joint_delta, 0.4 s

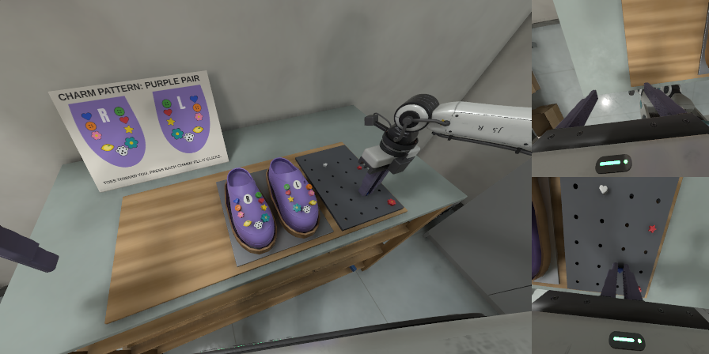R joints 94 61 -109 96 -90 74 22, 466 -354 858, 0 0 -100, 22 -98 0, 13. L joints 107 94 -85 135 -75 106 -124, 271 368 1022, 0 0 -100, 22 -98 0, 110. Torso joints 367. Base. Head -7 49. Camera 147 -9 1333, 65 -8 -76, -12 -99 0

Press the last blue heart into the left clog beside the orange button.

R536521532550569490523499 L499501499501498498500500 T501 B500500500 E500500
